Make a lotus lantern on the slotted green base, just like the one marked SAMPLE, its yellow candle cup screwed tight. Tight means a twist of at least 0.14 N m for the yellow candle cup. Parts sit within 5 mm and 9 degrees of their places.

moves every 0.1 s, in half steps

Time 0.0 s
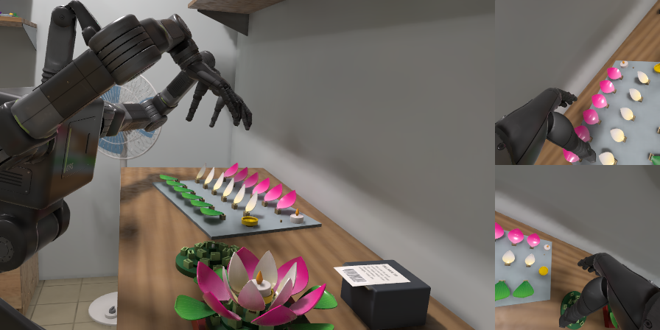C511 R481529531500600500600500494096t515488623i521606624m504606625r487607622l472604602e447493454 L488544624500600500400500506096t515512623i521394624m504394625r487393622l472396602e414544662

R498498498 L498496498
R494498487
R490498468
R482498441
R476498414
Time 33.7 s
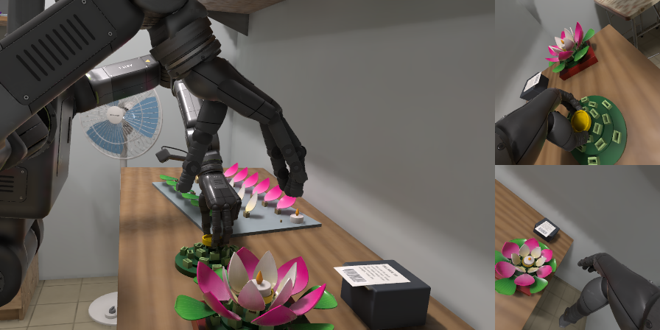C511 R501529373500600500597500525096t515488623i521606624m504606625r487607622l472604602e428529332 L488589484500600501453499588038t515481624i524428625m506428625r490458556l478458551e449499566

L500502502498542500500e499576532
L497502504500548502500e499600534
L498502502500564502500e503622521
L497502504500580502500e512624498
L497502504500594500500
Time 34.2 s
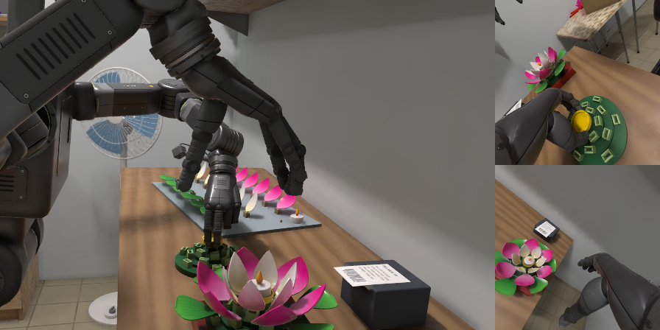C511 R501529374500600500597500526096t515488623i521606624m504606625r487607622l472604602e428529332 L488589484500600501502499600038t516481624i524428625m506429625r490458556l478458551e450524572

L497502504500604500500
L497502504500608502500
L499502504500612502500e549512410
L499502504500612500500
L497502504502612500500e542486403
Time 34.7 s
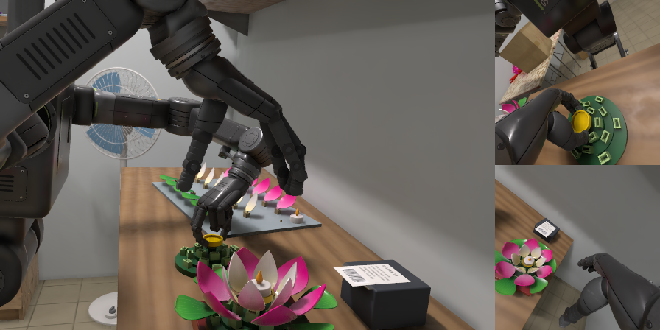C511 R501529374500600500597500526096t515488623i521606624m504606625r487607622l472604602e428528332 L488589484501600499583500556038t516481624i524428625m506429625r490458556l478458551e461532553

L499502504502610500500e536480406
L500502502502610500500
L500502502502610500500
L499502504502610500500
L500500502502594500500
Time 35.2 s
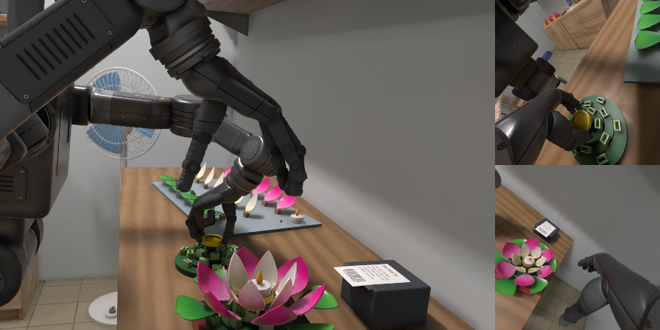C511 R501529374500600500597500526096t515488623i521606624m504606625r487607622l472604602e428529332 L487589484500600500593500463038t516481624i524428625m506429625r490458556l478458551e467529533

L500500502502574500500
L500502502500544500500
L500502502500520500500
Lt499478495m500509497r500499500
hold
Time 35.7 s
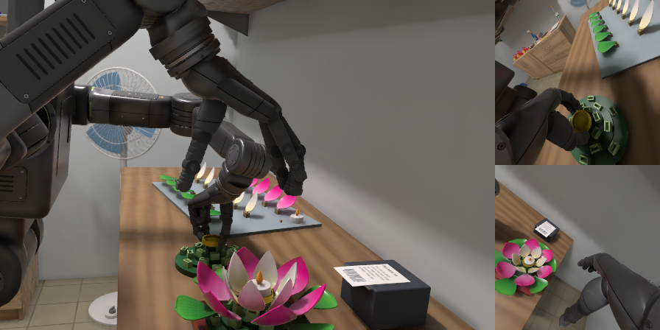C511 R501529374500600500597500526096t515488623i521606624m504606625r487607622l472604602e428529332 L487589484500600500574500433038t516481624i524428625m506429625r490458556l478458551e467528530

hold
L500498502
hold
hold
hold
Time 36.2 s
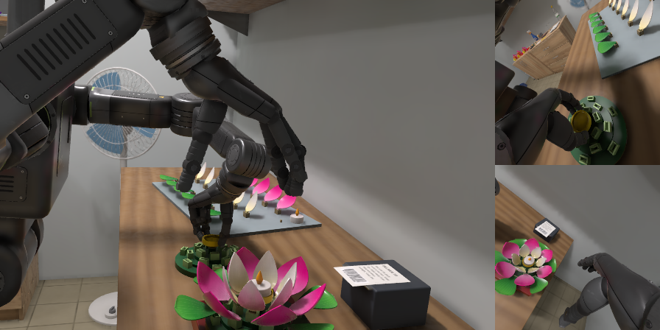C511 R501529374500600500597500525096t515488623i521606624m504606625r487607622l472604602e428529332 L488589485500600500574500433039t515481624i524427625m506428625r490457556l478459551e467527530

Lt501483497i498509499m500508498
Lt500494499i499503499m500503499
Lt500501500i500499500m500499500
Lt500501500m500499500
Lt500502500i500499500m500498500
Lt500502500i500498500m500498500
Lt500505500i500494500m500493500r500501501l500501501
Lt500505500i500493500m500493500r500500503
Lr500501504l500501504
Lr500502507
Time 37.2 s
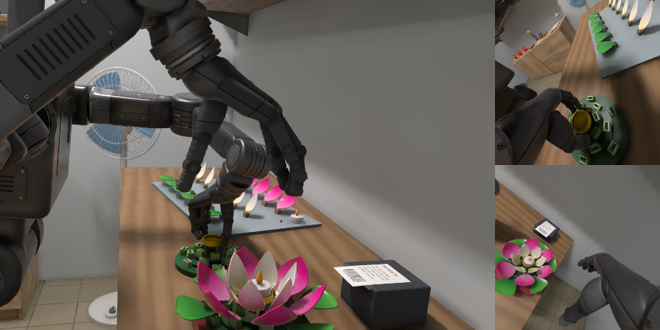C511 R501529374500600500597500525096t515488623i521606624m504606625r487607622l472604602e428529332 L488589485500600500574500433054t515488624i524419625m506419625r490458559l478460552e467527530

L498498502500496500500l501501506
L498498502500476500500r500501504
L500498502500450498500r500500502l501501504
L500498502500418498500r500500502l500500502e494512529
L500498502498394500500e491496547
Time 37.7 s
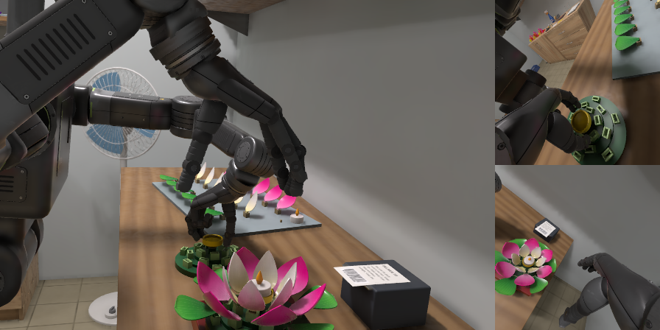C511 R501529374500600500597500526096t515488623i521606624m504606625r487607622l472604602e428529332 L488589484501600501592500461055t515489624i524418625m506418625r490460565l479461559e467529533

L499498504498382500500e487494565
L499496504500380500500
L498498502498378500500
L498498502498378500500
L498498502498380500500e451502600
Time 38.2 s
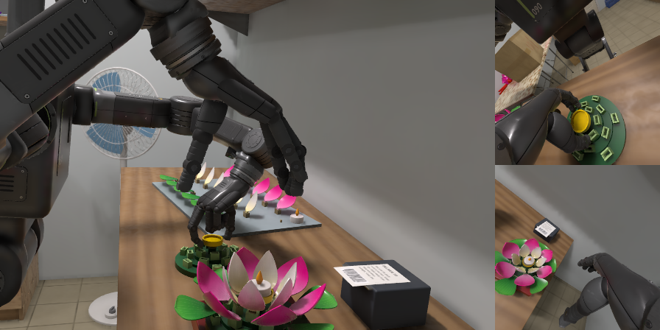C511 R501529374500600500597500526096t515488623i521606624m504606625r487607622l472604602e428528332 L488589485501600501578499562055t515489624i524418625m506418625r490460566l479461559e460531554

L498498502498380500500
L498496500498388500500e450476580
L498498500498396498500
L498496500496408497500
L498496500496426497500e478450525
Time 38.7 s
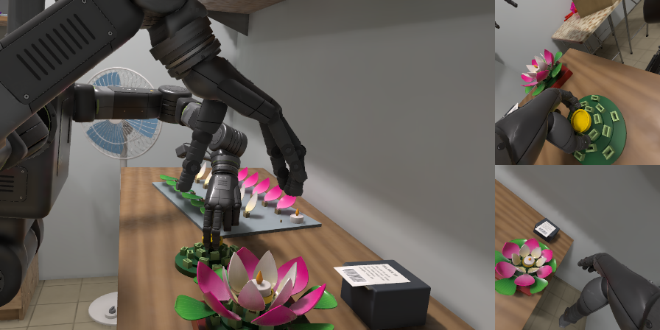C511 R501529374500600500597500526096t515488623i521606624m504606625r487607622l472604602e428529332 L488589485500600501493499600055t515489624i524418625m506418625r490460566l479461559e449525573

L498498502498436498500
L498498502500442500500e497436495
L498498502500442500500
L498498502500442500500
L496500501498440500500
